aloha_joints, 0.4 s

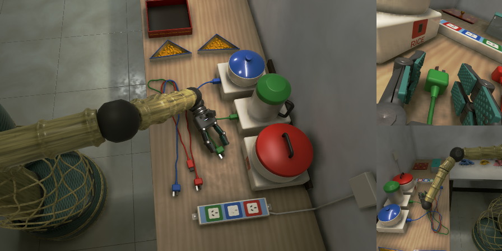R joints 94 5 32 64 -108 -94 -37, 919 -258 42, 20 -93 -32, -98 -21 0, 52. Torso joints 697. Camera 661 -609 1092, 14 41 -90, 95 -32 1
[1.642, 0.081, 0.557, 1.122, -1.889, -1.646, -0.647, 0.46, 0.697]

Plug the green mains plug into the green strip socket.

[1.638, 0.080, 0.555, 1.118, -1.890, -1.642, -0.646, 0.46, 0.697]
